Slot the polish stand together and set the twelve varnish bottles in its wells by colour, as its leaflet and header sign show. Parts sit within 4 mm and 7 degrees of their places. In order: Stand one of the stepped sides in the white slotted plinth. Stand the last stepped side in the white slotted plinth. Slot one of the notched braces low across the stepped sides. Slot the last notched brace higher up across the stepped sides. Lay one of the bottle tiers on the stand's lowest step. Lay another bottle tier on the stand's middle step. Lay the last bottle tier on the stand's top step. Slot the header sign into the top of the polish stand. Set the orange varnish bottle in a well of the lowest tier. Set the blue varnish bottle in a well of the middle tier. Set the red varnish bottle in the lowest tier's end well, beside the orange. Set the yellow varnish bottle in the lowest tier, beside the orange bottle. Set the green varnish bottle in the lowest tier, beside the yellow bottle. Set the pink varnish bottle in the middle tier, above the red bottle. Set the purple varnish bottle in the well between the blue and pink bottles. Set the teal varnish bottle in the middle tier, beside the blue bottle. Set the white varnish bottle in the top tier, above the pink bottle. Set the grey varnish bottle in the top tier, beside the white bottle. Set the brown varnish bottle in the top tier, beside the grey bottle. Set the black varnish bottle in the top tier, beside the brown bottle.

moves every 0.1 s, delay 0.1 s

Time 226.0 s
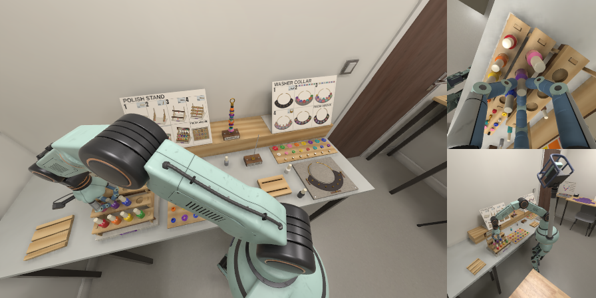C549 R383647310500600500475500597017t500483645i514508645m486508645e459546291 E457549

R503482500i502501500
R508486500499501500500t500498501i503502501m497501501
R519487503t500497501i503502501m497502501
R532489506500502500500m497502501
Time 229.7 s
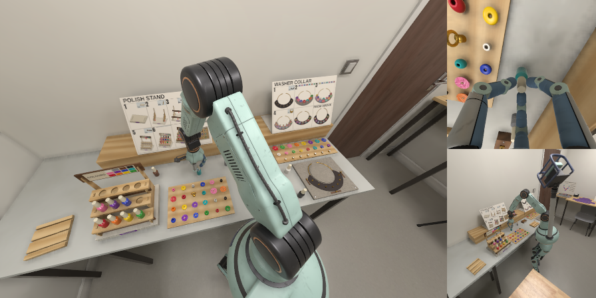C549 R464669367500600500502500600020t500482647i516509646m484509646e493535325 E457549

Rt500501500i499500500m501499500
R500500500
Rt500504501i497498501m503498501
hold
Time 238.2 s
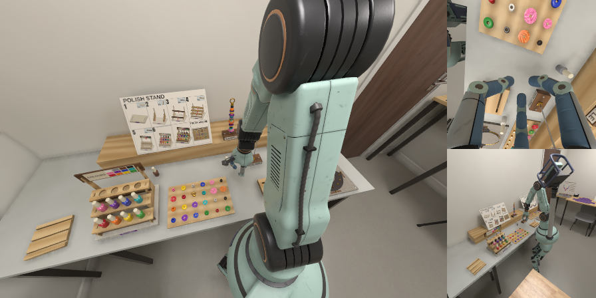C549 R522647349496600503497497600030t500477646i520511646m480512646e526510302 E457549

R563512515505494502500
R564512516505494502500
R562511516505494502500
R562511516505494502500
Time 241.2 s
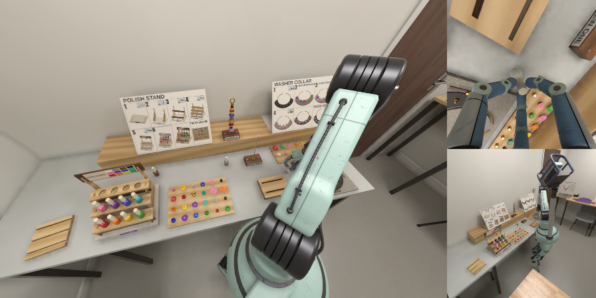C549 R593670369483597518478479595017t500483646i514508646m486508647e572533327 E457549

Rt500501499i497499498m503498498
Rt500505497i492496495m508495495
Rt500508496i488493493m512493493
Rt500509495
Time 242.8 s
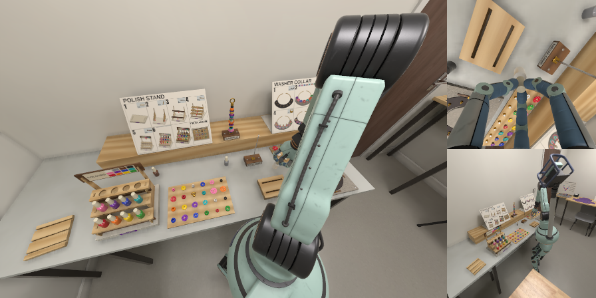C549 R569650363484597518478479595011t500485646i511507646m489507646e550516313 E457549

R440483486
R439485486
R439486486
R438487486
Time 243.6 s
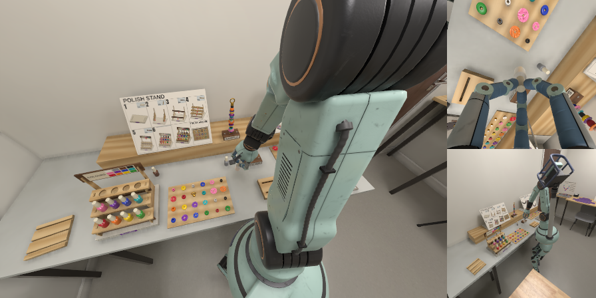C549 R516637351485597518478479595011t500485646i511506646m489507646e528505289 E457549

R437490487
R437491487
R437492487
R436493486
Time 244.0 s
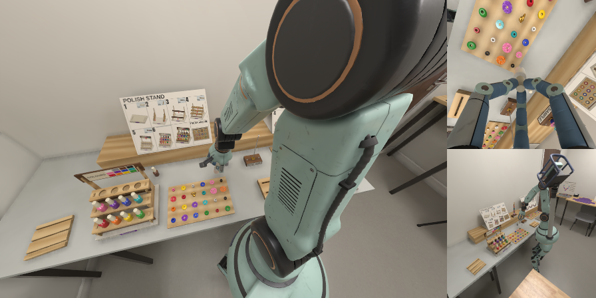C549 R490633346485597517478480595011t500485646i511506646m489506646e524505284 E457549

R436493486
R436494487
R436495486499499501500
R435496486
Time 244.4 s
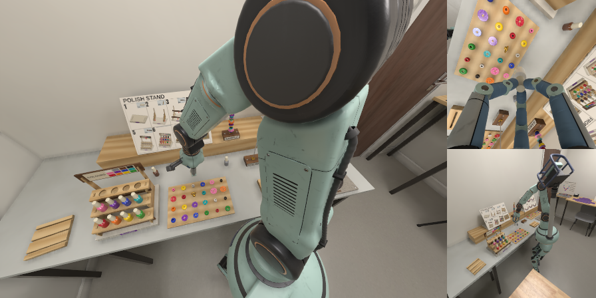C549 R463630340485597517478480595011t500485646i511506646m489506646e517507287 E457549

R436496487
R436497487
R436497487
R436498487
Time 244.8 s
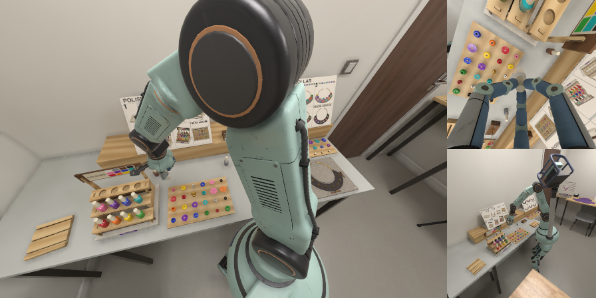C549 R436628334485597517477480595011t500485646i511506646m489506646e504511290 E457549

R437499487
R437499487
R437499487t500510496i492493495m508492495
R438501488
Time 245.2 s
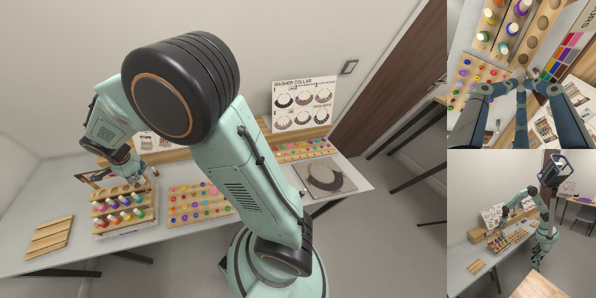C549 R408628328485597517477480595011t500485646i511506646m489506646e487520291 E457549

R438502488
R441503489
R446503490
R459503492
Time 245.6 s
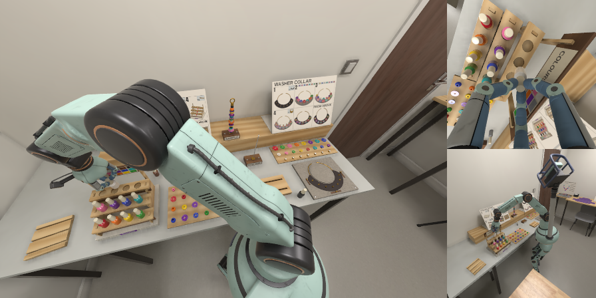C549 R382628323485597517477480595011t500485646i511506646m489506646e469534291 E457549

R471504494
R485507497
R495510500
R499507501
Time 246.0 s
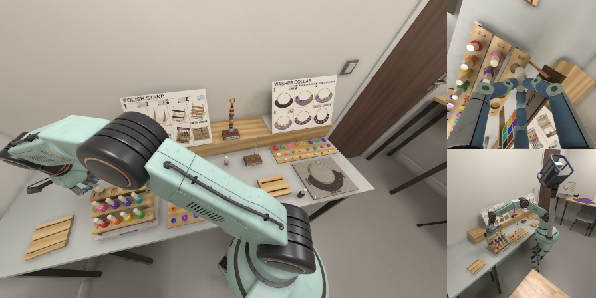C549 R369631320485597517477480595011t500485646i511506646m489506646e460545290 E457549

hold
R500500500
Rt500510495i493493496
hold
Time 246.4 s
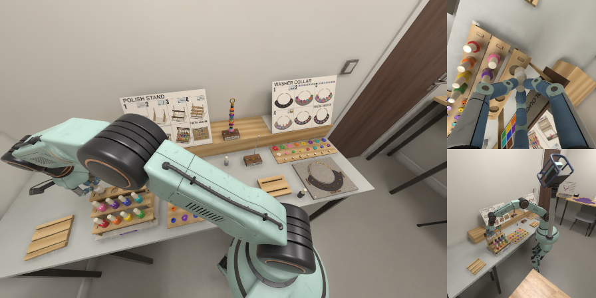C549 R368633320484597517477480595011t500485646i511506646m489506646e459546290 E457549

hold
R501494501497500499500
R502489502493500498500
R501488503491500498500
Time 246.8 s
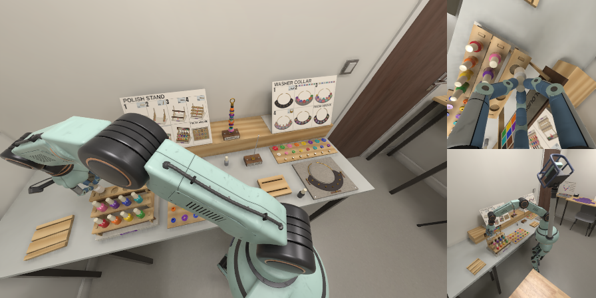C549 R369631321485598514477483596011t500485646i511506646m489506646e460546291 E457549

R500490502491500497500
R500497501492500497500
R500505501494500498500
R500510501496500499500
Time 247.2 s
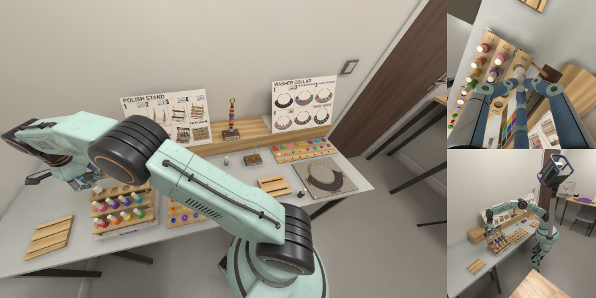C549 R369628321489599502476496597011t500485646i511506646m489506646e458549294 E457549

R500512500
R500508500499500500500
hold
R500500500
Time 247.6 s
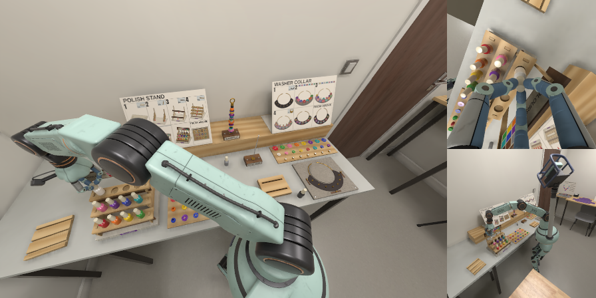C549 R369632321489599499477499597011t500485646i511506646m489506646e457552296 E457549

hold
hold
R499504500501500499500i494492495m507492495
R499508501501500498500
R499509501501500498500
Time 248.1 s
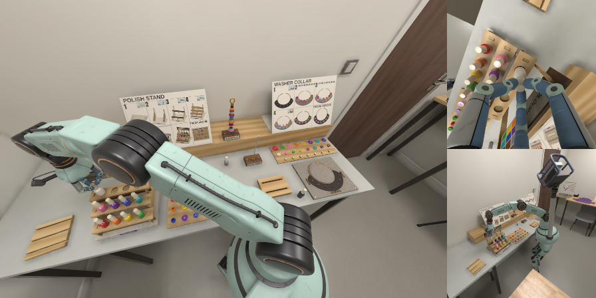C549 R369633321490600499476498597011t500485646i511505646m489506646e457553296 E457549

R499508501
R500507500
R500507500
hold
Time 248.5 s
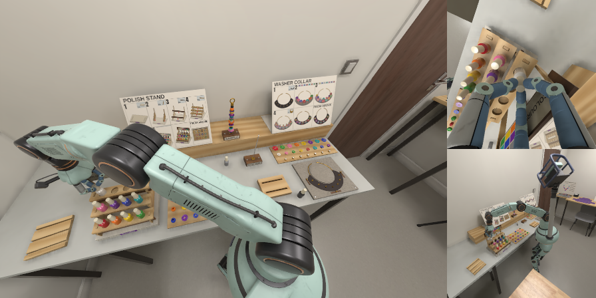C549 R368636321491600500476498597011t500485646i511505646m489506645e455555296 E457549

hold
R500501500
R501497500
R500497500t500511494i494493496m506493496
hold
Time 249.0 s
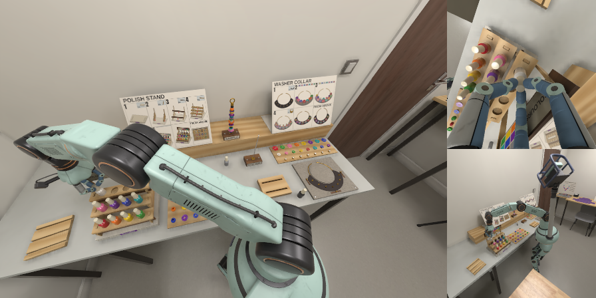C549 R369636321491600500476498597011t500485646i511505646m489506645e456555296 E457549

R500499500
hold
hold
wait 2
R500500500499500500500
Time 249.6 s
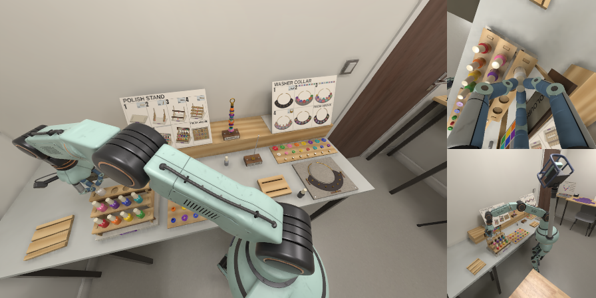C549 R368635321491600500476498597011t500485646i511505646m489506646e456555296 E457549

R500502500
R500504500
R500505500
R500505500
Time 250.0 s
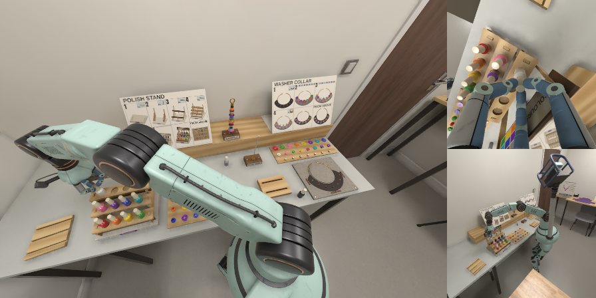C549 R368636321491600499476499597011t500485646i511505646m489506645e455555296 E457549

R500500500
hold
R500500500
hold
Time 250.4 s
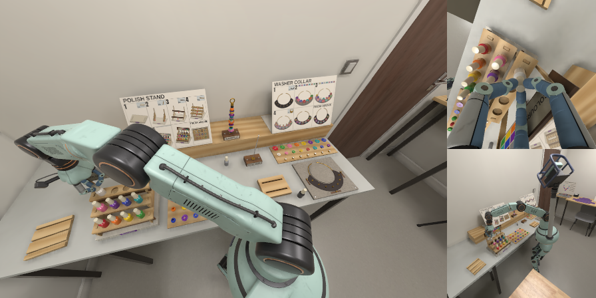C549 R368636321491600499476499597011t500485646i511505646m489506645e455555296 E457549

hold
hold
R500495500
R500491500
R500493500
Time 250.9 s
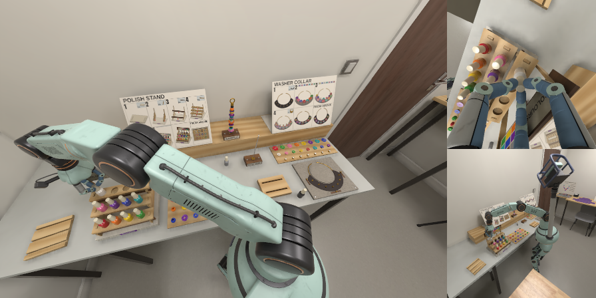C549 R369635321491600499476499597011t500485646i511505646m489506645e456555296 E457549

hold
hold
hold
hold
R500500499502499499500
